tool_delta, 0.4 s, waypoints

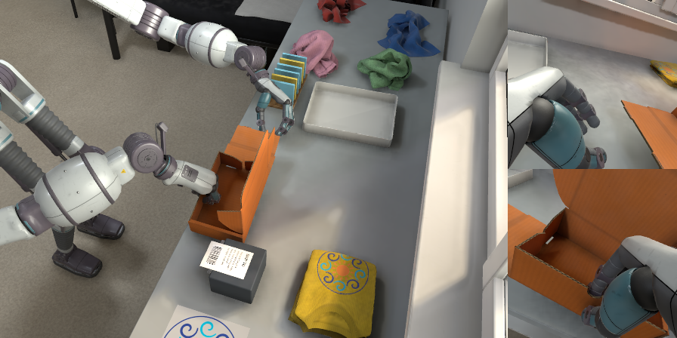R -136 1034 813, 6 97 25, 95 2 -30, 0, tips 22 46 152, 30 64 154, 7 64 153. L 56 1058 1095, -19 67 -72, -97 1 25, 31, tips 21 -32 153, 30 -83 155, 6 -83 154. Base. Camera 1830, 0 75 66, 100 0 0

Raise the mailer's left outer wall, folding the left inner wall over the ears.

R499500500500501500501t501519493i498490495m500491496 L497502503500501500501t500500500i500500499m500500500 B500500500
